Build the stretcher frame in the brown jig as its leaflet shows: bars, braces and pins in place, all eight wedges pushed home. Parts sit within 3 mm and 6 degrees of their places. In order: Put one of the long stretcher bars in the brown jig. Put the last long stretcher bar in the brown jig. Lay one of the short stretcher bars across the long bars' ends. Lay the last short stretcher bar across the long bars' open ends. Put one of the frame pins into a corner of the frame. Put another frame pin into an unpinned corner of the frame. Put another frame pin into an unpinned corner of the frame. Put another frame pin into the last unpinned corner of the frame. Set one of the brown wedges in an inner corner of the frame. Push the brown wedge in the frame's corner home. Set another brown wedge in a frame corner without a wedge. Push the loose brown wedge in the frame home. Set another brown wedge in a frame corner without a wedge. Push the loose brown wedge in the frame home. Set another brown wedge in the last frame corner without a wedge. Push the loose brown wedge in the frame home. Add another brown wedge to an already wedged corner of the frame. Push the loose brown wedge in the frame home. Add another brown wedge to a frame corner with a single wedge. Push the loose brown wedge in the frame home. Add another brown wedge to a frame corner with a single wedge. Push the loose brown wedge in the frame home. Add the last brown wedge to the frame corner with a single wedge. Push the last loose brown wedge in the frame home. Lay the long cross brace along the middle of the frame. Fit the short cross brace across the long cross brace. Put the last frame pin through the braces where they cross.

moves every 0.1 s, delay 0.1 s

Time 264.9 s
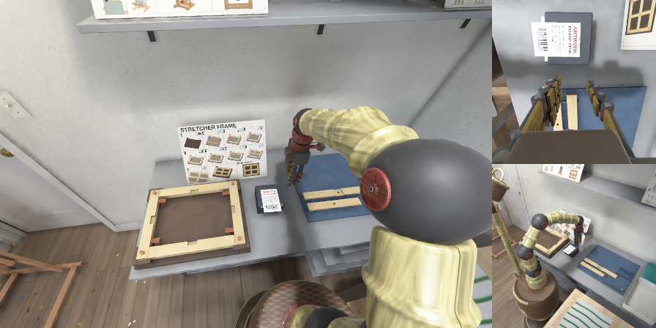C548 R555655372499600500486500599046e552542278

R568502507
R567504507
R566508506500501499500
R566512506
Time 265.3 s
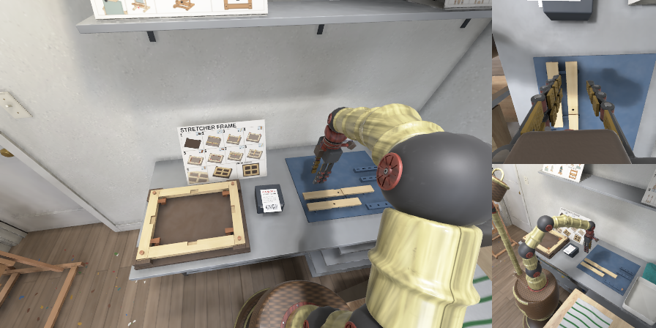C548 R583657376499600500486500599046e561545285

R565516506
R563520506
R561526506
R559530505
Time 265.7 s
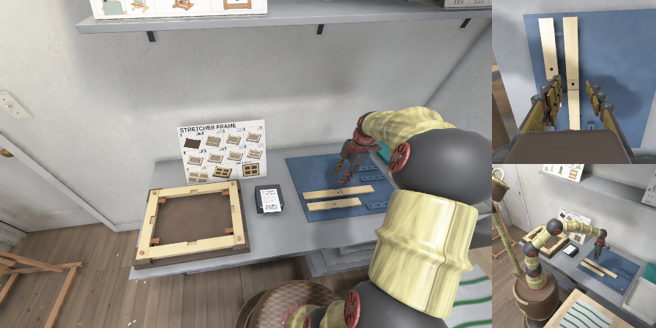C548 R611665379499600500486500599046e573552294

R553531505
R545530504
R528527502
R511523500
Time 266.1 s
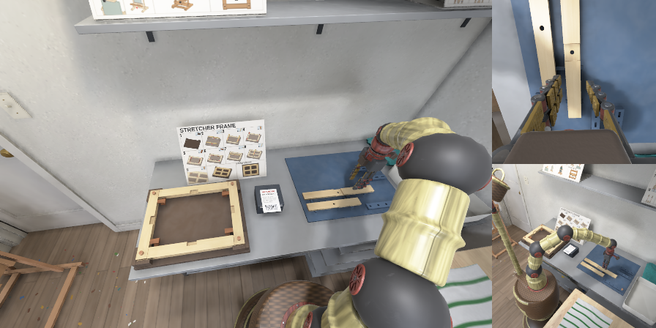C549 R632679380499600500486500599046e584561302

R501513500
R499504499500500499500
hold
hold
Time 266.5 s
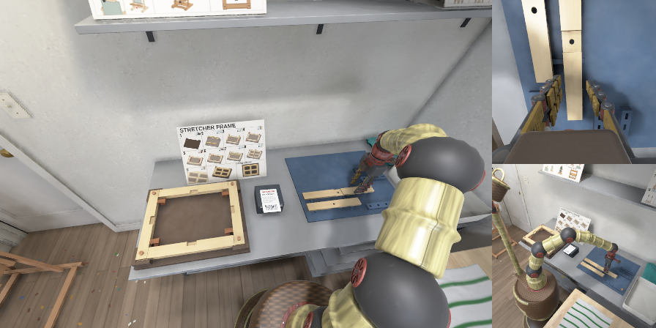C549 R633684381500600500486500599046e585563303

hold
hold
R498498500
hold
R498498499
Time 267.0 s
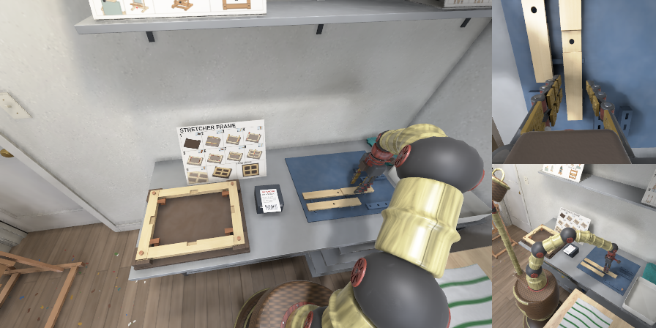C549 R633684381500600500486500599046e585563303

hold
hold
hold
R499506498
R499515498500501500500
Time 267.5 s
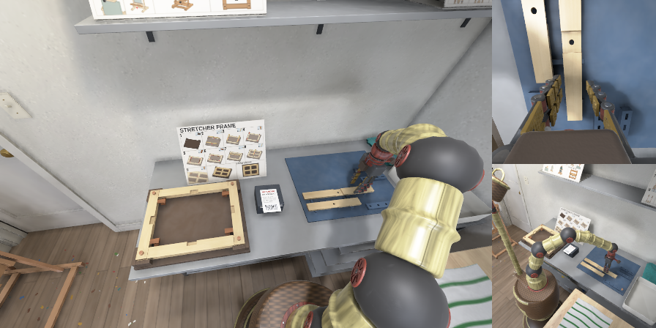C549 R633684381500600500486500599046e585563303

R499518498
R499513499
R499506498
hold
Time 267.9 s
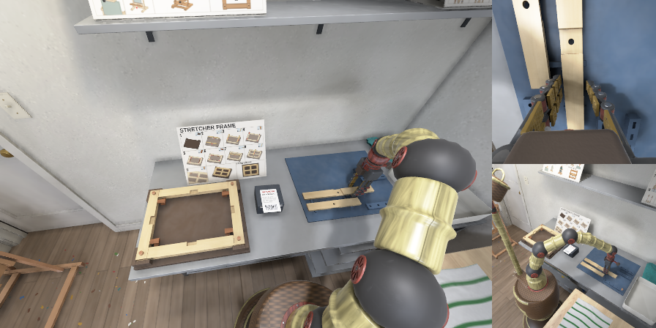C549 R633692380500600500487500599046e586566305

R499498499
hold
R499498499500500499460
R499498499501500499460
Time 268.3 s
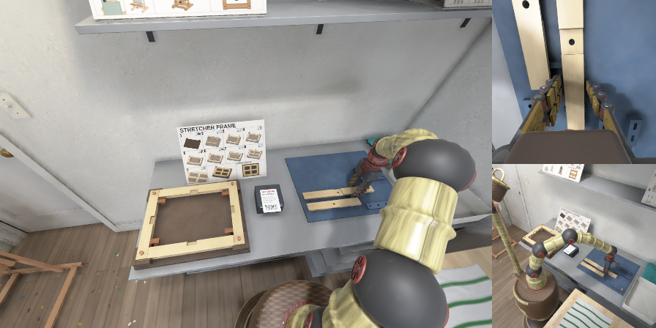C549 R633692380500600500487500599046e586566305

R499498499501500500460
hold
hold
R499498499500500500461
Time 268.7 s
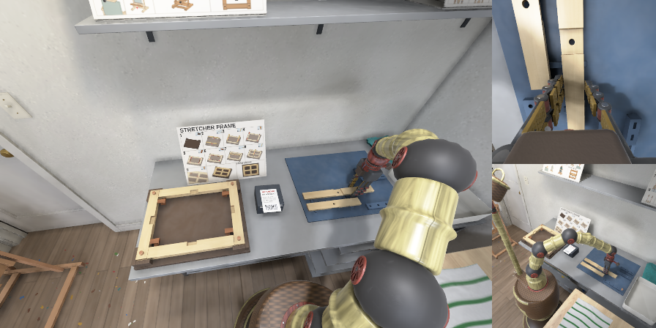C549 R633692380500600500487500599036e586566305

hold
hold
hold
hold
R499482499
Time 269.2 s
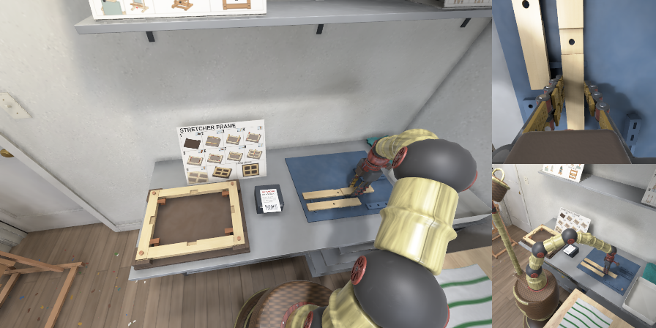C549 R633692380500600500487500599035e586566305

R499466500
R499455500
R497455498
R489459497499500500500
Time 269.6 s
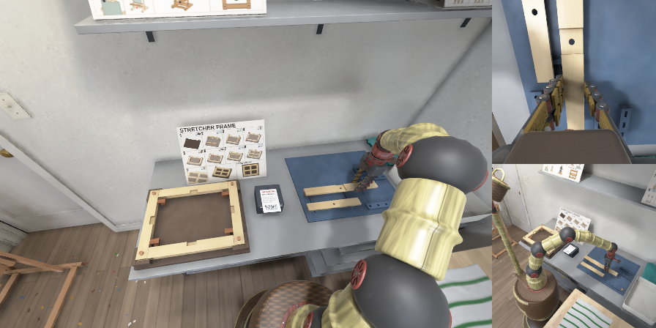C549 R633678380500600501487499599035e583559300

R477466495
R459481492
R443493489499500500500
R436500487498500501500
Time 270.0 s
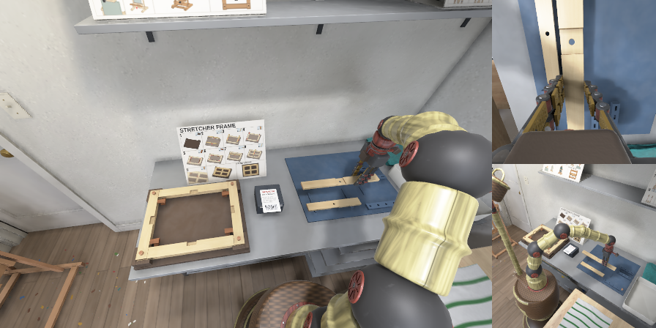C549 R623667379501600500487500599035e576553295

R435499486
R436499486498500501500
R436499486497500501500
R436499487
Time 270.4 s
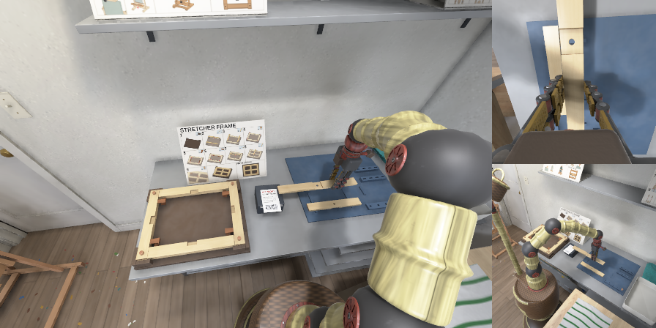C548 R596667373501600498488502599035e564547288

R436499487498499502500
R436499487497499502500
R436499487497500502500
R436500487497500502500
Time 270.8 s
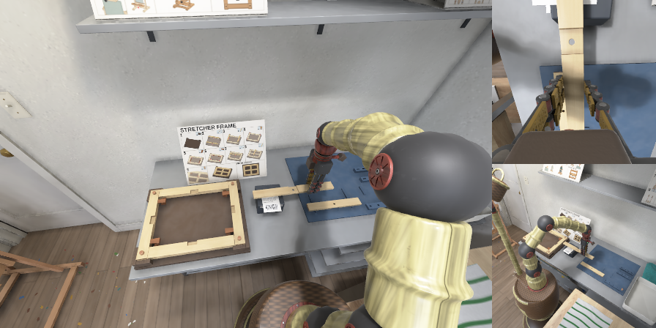C548 R564667367501600494487506599035e552544282

R436499487497500502500
R436499487497500501500
R437499487497500501500
R437499487497499502500
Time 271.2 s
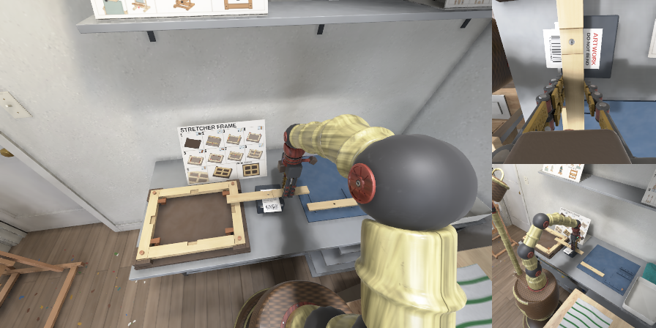C548 R540668362501600491487509599035e546543281

R437499487
R436499487497500502500
R436499487497500502500
R437500488497500502500
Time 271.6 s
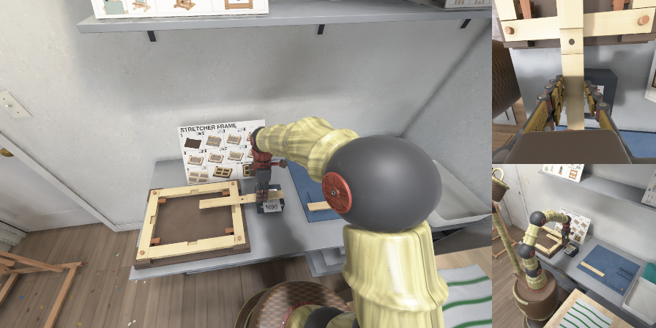C548 R509668356501599486486514598035e535544282

R437500487498500502500
R437501488498500502500
R437502487498500502500
R442507488
